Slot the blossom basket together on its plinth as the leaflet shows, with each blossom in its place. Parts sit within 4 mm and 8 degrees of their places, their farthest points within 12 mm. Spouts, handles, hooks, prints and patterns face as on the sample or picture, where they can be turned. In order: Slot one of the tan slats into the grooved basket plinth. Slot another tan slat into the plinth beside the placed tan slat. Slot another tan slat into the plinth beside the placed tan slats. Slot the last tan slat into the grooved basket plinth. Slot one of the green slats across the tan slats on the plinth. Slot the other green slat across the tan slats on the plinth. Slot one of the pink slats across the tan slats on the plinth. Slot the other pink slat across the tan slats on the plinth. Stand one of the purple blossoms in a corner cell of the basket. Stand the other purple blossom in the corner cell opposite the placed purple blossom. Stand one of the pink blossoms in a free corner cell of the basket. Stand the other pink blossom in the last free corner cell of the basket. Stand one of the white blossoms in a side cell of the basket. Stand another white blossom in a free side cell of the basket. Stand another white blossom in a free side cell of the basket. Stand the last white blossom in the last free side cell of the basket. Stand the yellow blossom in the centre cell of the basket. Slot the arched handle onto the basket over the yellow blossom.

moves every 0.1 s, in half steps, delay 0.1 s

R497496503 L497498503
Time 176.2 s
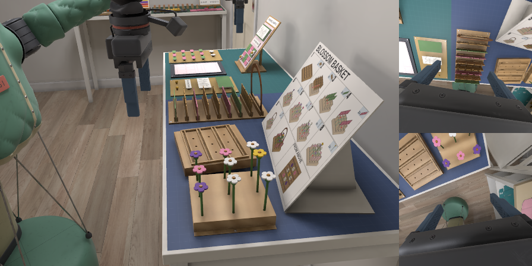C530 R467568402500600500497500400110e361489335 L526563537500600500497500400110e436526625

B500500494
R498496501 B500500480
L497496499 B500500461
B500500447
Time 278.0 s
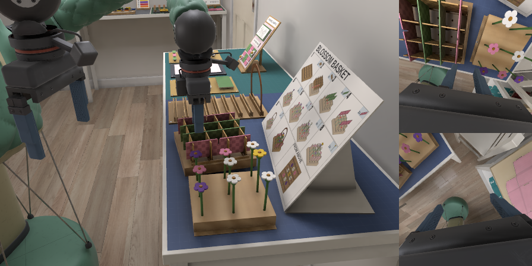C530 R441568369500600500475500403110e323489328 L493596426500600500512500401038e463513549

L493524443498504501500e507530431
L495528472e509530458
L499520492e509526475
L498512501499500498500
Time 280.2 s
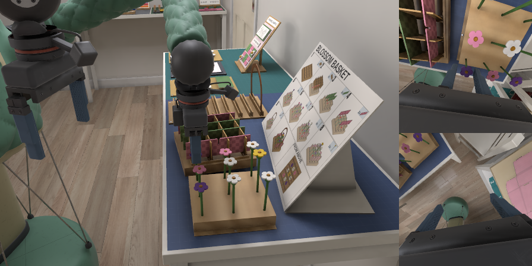C530 R441568369500600500475500403110e323489328 L492608415500600500510500400034e465520535

hold
L499496503500500500497
hold
L499498503500500500497
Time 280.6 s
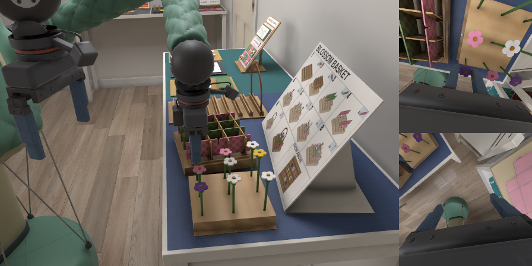C530 R441568369500600500475500403110e323489328 L492608415500600500510500400028e465520535

hold
hold
hold
L499498503498500501497
L499498503498500501496
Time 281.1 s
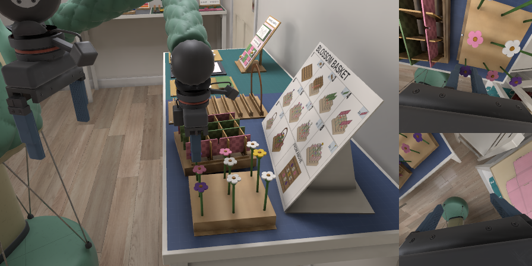C530 R441568369500600500475500403110e323489328 L492608415500600500510500400026e465520535

L499498503499500498508
hold
L497498503500500500508
hold
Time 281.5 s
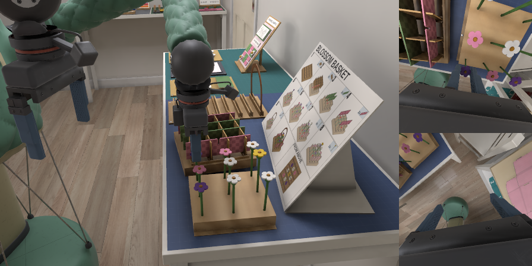C530 R441568369500600500475500403110e323489328 L492608415500600500510500400023e465520535

L499496503
hold
hold
hold
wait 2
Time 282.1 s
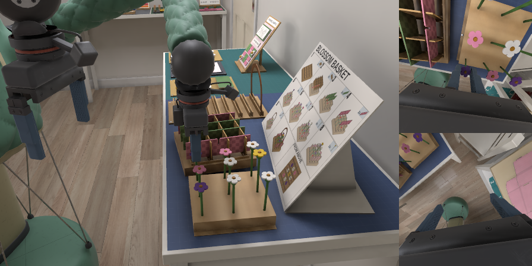C530 R441568369500600500475500403110e323489328 L492608415500600500510500400022e465521535

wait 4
L499484503
L499468503e496494489
L499454503
L498444505
L501428514
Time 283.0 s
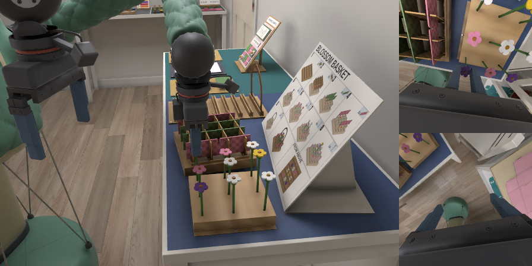C530 R441568369500600500475500403110e323489328 L492603415500600500510500400022e463518535

L507414529500498500500e490474517
L518416555500496500500e491474538
L525430580500494500500e493478559
L531460602500494500500e500494575
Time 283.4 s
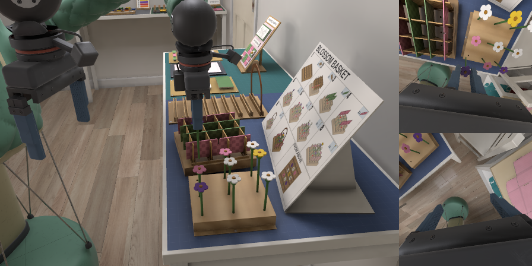C530 R441568369500600500475500403110e323489328 L494588420500600500511500401022e461511542

L534480609500494500500e501502579
L535494611500494500500e503512578
L536494608500494500500e500512577
L534496609500494500500e500514575
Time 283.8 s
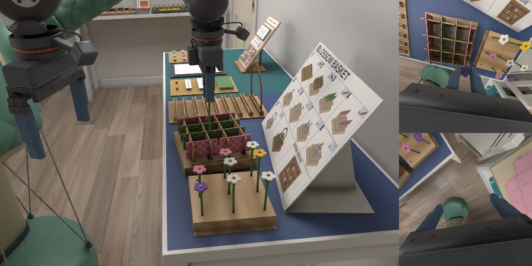C530 R441568369500600500475500403110e323489328 L501582441500600499515499401022e460509561

L534498607500494500500e497516574
L531510600500494500500e500522565
L526524582502494499500e502528549
L516542552e509530522
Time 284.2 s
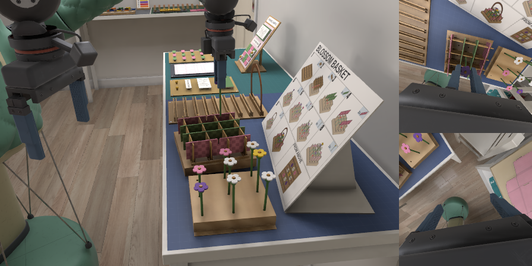C530 R441568369500600500475500403110e323490328 L508583462500600499519499402022e458511578

L507550523e514530503
L500542506500500500500e516526492
L496524501e512518491
L497508503
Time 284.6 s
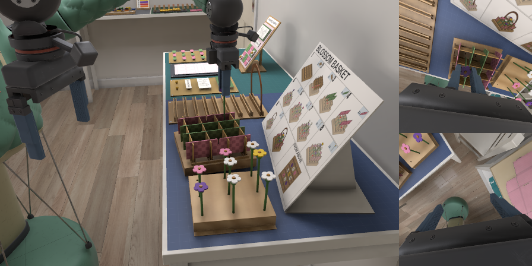C530 R441568369500600500475500403110e323490328 L511592469500600500521500402022e459515583

hold
hold
L499498503
hold
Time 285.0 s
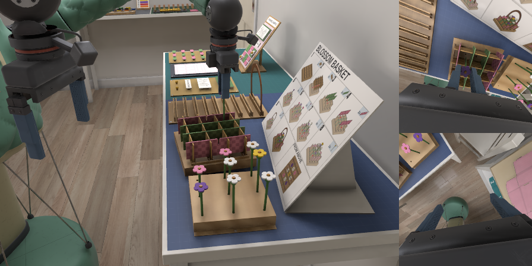C530 R441568369500600500475500403110e323490328 L511594469500600500521500402022e459515583

hold
hold
hold
L499508503
L498520501
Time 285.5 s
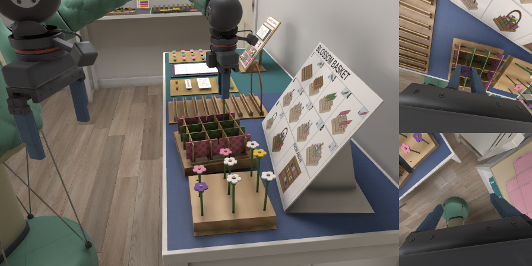C530 R441568369500600500475500403110e323490328 L511594469500600500521500402022e459515583

L498532501
L499532503
L497528503
L497520503
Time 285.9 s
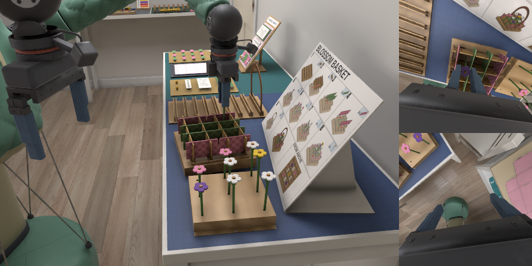C530 R441568369500600500475500403110e323490328 L511601469500600500521500402022e461518583

L497518503e509514486
L499520503e509514486
L498520501e511516485
L498518501e512518487
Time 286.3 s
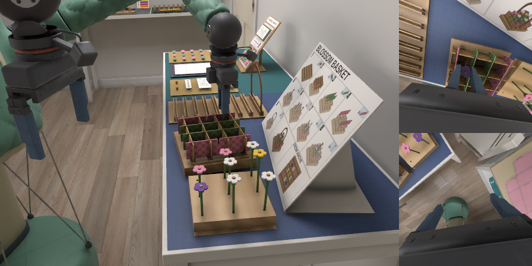C530 R441568369500600500475500403110e323490328 L511605469500600500521500402022e462520583

L499512503e510516487
hold
hold
hold
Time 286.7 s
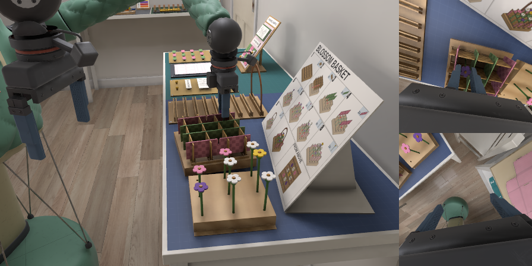C530 R441568369500600500475500403110e323490328 L511608469500600500521500402022e462521582

L497496503500500500514
hold
hold
hold
L498498501
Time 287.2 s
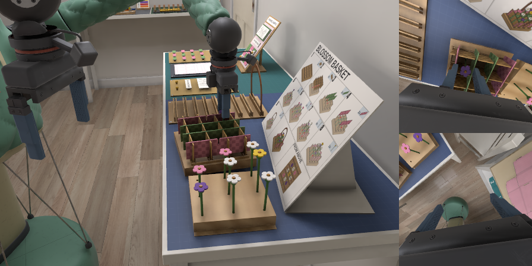C530 R441568369500600500475500403110e323490328 L511607469500600500521500402036e462521582

hold
L498490501
L499474503
L496460484500500500503
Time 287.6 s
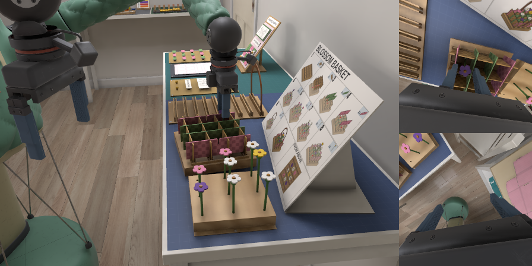C530 R441568369500600500475500403110e323490328 L511607469500600500521500402036e462521582

L491452454500502500500e506488450
L484460422500504500500e510488423
L480468400500504500500e516496404
L479480392500504500503e517502395
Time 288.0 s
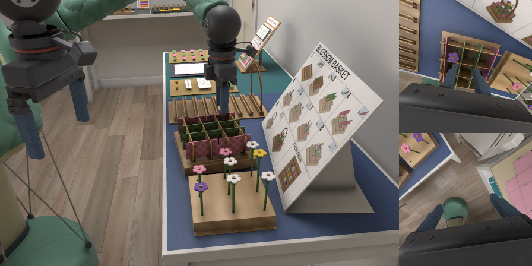C530 R441568369500600500475500403110e323490328 L508599457500600500519500402036e462517575

L478486388500504500503e514506389
L477490387498504501497e511510386
L478492388497506499500e509516387
L477490387e506518384
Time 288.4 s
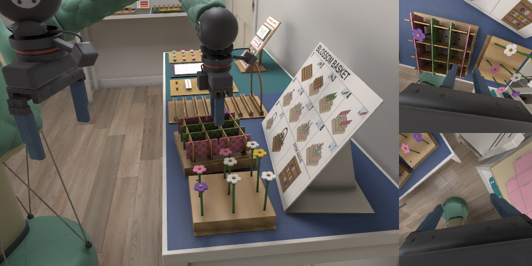C530 R441568369500600500475500403110e323490328 L504596434499600500517500401036e464516555

L476490389499504498500e501520383
L478490388500504500500e497524383
L478492388500506500500e494528380
L478496388500506500503e488532378
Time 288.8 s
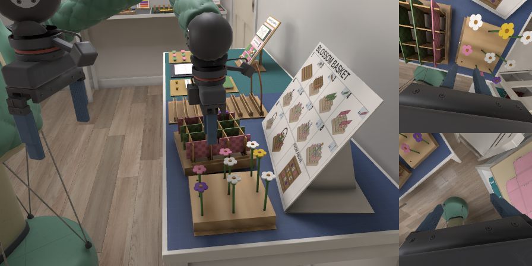C530 R441568369500600500475500403110e323489328 L500595410500600500513500401036e463517533

L479502392499504498500e484536382
L480512400497504499500e483540391
L485524429497502499497
L490530459
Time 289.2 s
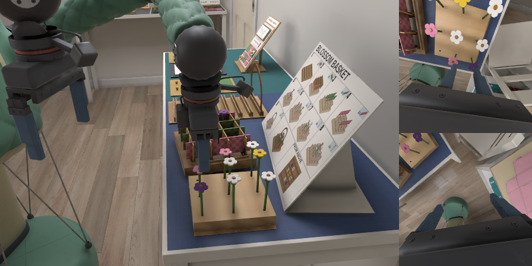C530 R441568369500600500475500403110e323489328 L496597389500600500510500401039e460522512

L496524484
L497514499500500500496
hold
L499498503500500500503
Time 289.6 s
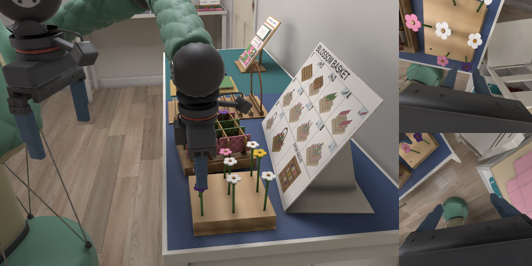C530 R441568369500600500475500403110e323489328 L495602385500600500510500401035e459526506

hold
hold
hold
hold
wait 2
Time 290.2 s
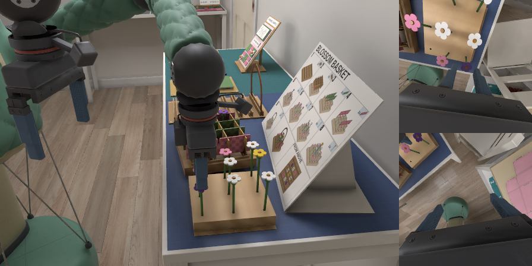C530 R441568369500600500475500403110e323489328 L495602385500600500510500401038e459526506

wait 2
L496510501
L496522500
L498528501
L501520502
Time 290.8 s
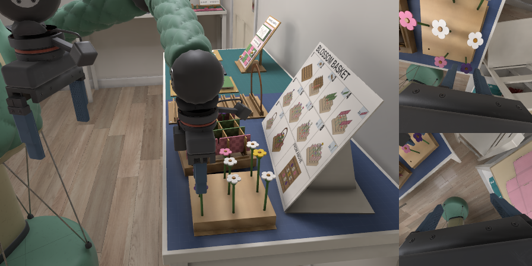C530 R441568369500600500475500403110e323489328 L495605385500600500510500401038e460527505

L499512503
L497502503
hold
L499496503499500498497
hold
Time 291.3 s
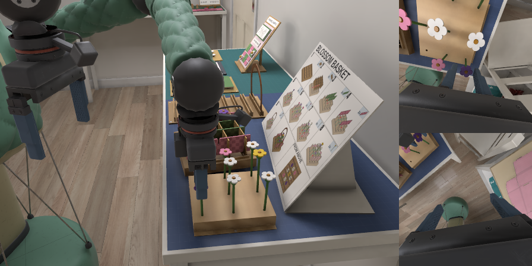C530 R441568369500600500475500403110e323489328 L495608385500600500510500401038e460529505

hold
L497496503500500500496
L497496503500500500497e498512484
Le498512484
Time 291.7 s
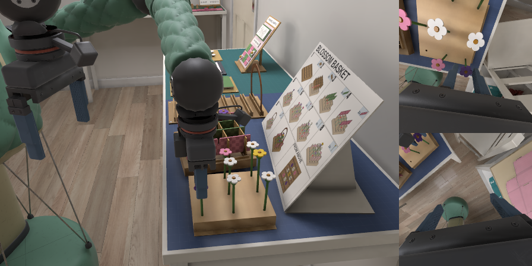C530 R441568369500600500475500403110e323489328 L495608385500600500510500401034e460529505

L499496503500500500497
hold
L499498503498500501497
hold
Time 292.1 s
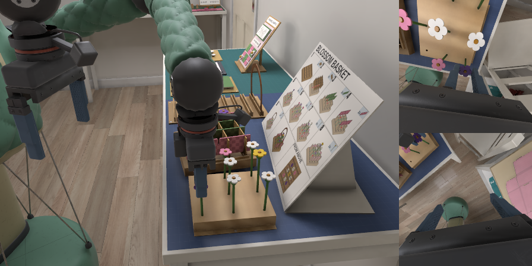C530 R441568369500600500475500403110e323489328 L495608385500600500510500401029e460528505

hold
L499498503500500500497
hold
hold
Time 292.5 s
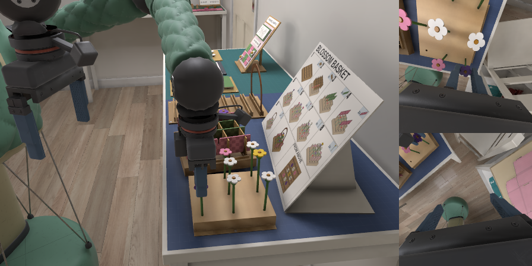C530 R441568369500600500475500403110e323489328 L495608385500600500510500401026e460529506

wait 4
L497496503500500500497
L497496503500500500496
L499496503500500500509
hold
L498496501500500500497
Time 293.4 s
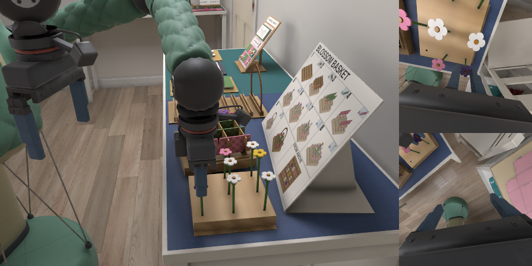C530 R441568369500600500475500403110e323489328 L495608385500600500510500401022e460529505

hold
hold
L499496503500500500509
L499496503500500500497
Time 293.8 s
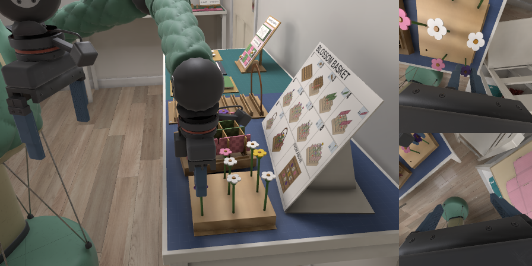C530 R441568369500600500475500403110e323489328 L495608385500600500510500401022e460529505

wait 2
L499498503499500498496
L499498503499500498509
hold
L497498503500500500497
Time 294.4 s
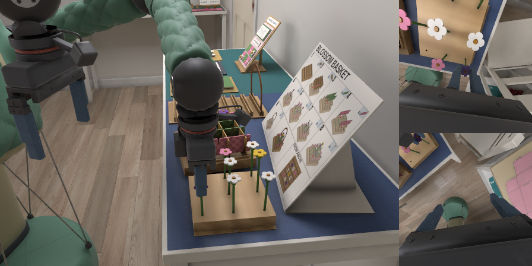C530 R441568369500600500475500403110e323489328 L495608385500600500510500401020e460529505

hold
L499496503
L499496503500500500509
hold
L497496503498500501497
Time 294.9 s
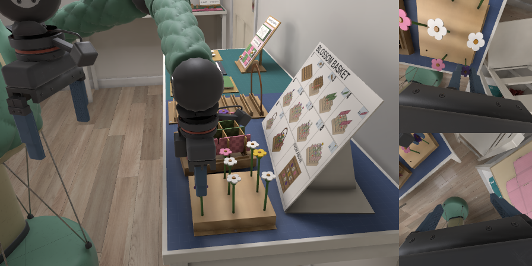C530 R441568369500600500475500403110e323489328 L495608385500600500510500401020e460529505

L499496503
hold
L499498503500500500509
hold
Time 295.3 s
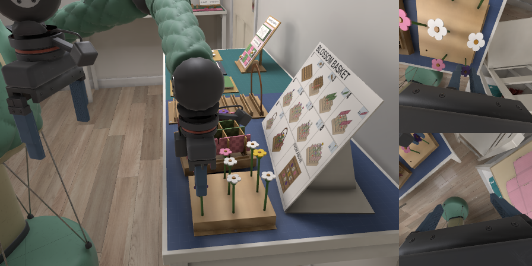C530 R441568369500600500475500403110e323489328 L495608385500600500510500401020e460529506

L499496503500500500497
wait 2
L497496503500500500509
hold
L499496503499500498497
L497496503499500498509
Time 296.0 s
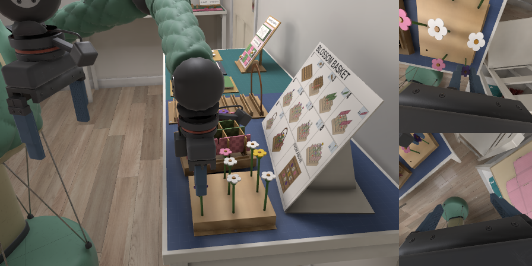C530 R441568369500600500475500403110e323489328 L495608385500600500510500401019e460529505

hold
hold
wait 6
L499482503500500500509
L499466503e493498483
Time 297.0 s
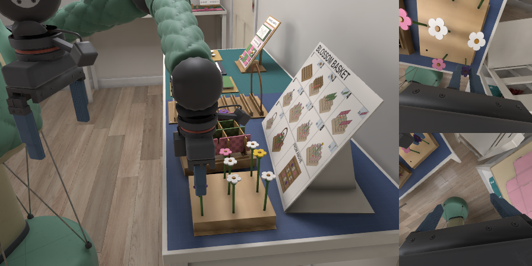C530 R441568369500600500475500403110e323489328 L495608385500600500510500401019e460529506

L499450503e490490485
L497438503e490488487
L498418512e491482493
L498398522e489468504
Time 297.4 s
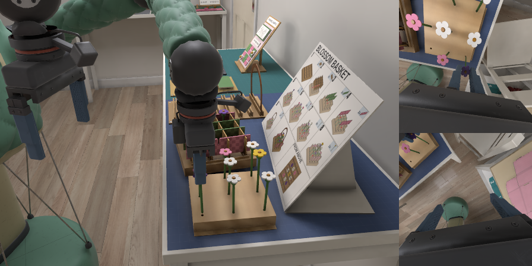C530 R441568369500600500475500403110e323489328 L494599385500600500510500400019e459524506

L497396546500498500500e492462529
L496412571500496500500e499462552
L496444598501494502509e508470581
L493476614501494502500e514480596
